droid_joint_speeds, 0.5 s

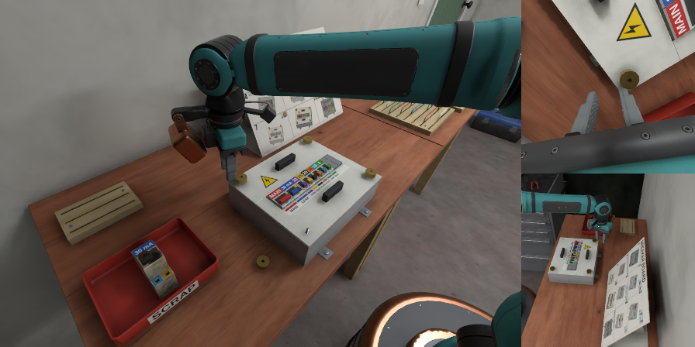R joints 0 7 93 0 80 -48, 733 0 85, 0 0 -100, -74 67 0, 31. Base. Camera 488 373 460, 31 -69 -66, -90 -43 3

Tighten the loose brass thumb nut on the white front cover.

[0.06, -0.06, 0.07, 0.00, -0.01, -0.06, 0.72, 0.000, 0.000, -0.002]
